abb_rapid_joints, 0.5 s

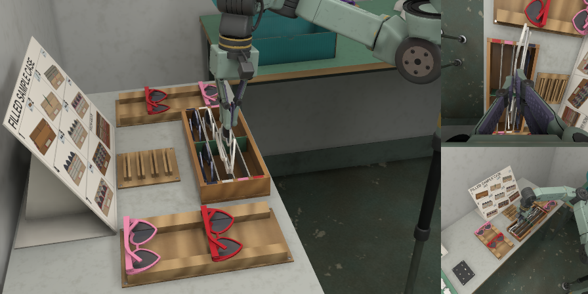R joints 35 101 -70 110 -76 98 -32, 654 184 154, 9 9 -99, 93 35 12, 4. Torso joints 618. Base. Camera 583 1171 693, 8 -85 -52, -100 -7 -3
MoveAbsJ [34.7,101.5,-70.4,109.6,-76.3,98.1,-32.4], vmax, fine, tool0;
g_MoveTo 3.6;
Set_torso [617.9];
Set_base [0.0,0.0,0.0];

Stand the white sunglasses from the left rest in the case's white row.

MoveAbsJ [37.1,103.5,-75.5,101.4,-70.1,99.2,-43.7], vmax, fine, tool0;
g_MoveTo 0.0;
Set_base [-0.1,0.2,0.0];
